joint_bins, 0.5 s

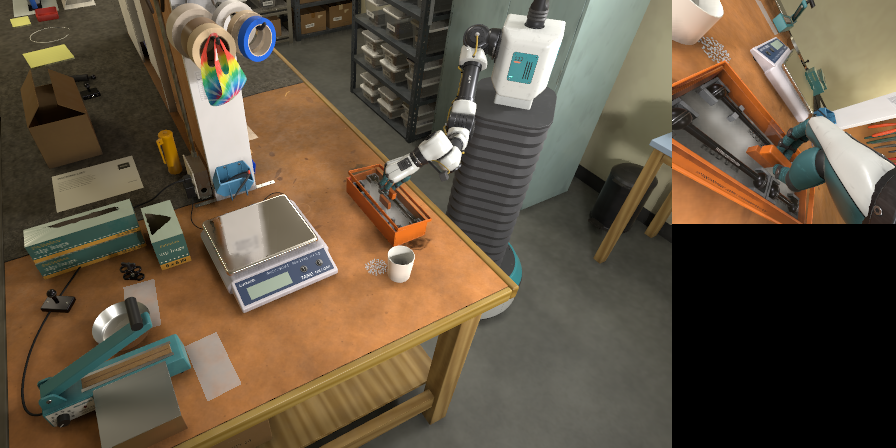R joints 45 -5 62 -46 -84 32, 614 -309 102, -15 -34 -93, 76 -64 11, 11, tips 15 34 124, 24 59 125, 6 59 125, -10 43 56, -22 42 51. Torso joints 452. Base. Camera 1826 -1 1120, -67 -28 -69, -38 92 0

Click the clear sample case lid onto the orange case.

131 131 121 133 134 133 0 128 128 128 128 128 128 128 128 128 128 128 128 128 128 128 128 128 128 128
